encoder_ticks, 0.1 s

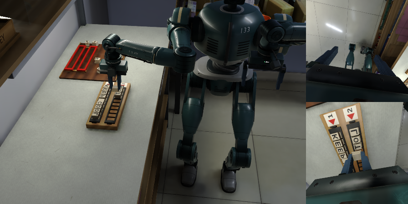R joints 93 -16 86 119 85 92 72, 302 -461 920, 1 -1 -100, -6 100 -1, 24. L joints 122 35 -96 104 -61 97 -111, 399 122 1069, 0 0 -100, 0 -100 0, 110. Torso joints 317. Base. Camera 1467 -58 1790, -77 -16 -62, -19 98 -1
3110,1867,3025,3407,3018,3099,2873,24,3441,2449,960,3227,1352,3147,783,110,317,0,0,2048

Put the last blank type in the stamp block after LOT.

3093,1850,3046,3404,3048,3088,2898,12,3441,2450,960,3228,1352,3147,783,110,318,0,0,2048
